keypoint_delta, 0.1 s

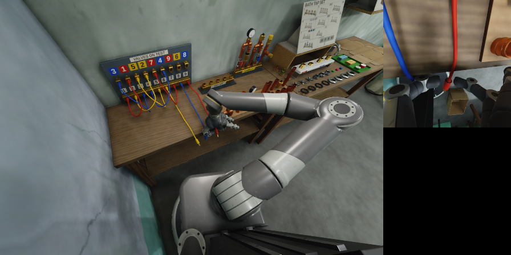R 151 706 442, 18 98 1, 93 -17 33, 27, tips 0 -26 157, 30 124 157, 0 24 160, -30 125 157. Base. Camera 691, 0 83 56, 100 0 0

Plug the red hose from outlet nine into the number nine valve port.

R500501500497500499505498502t500500501i500499500m500500500r500500500
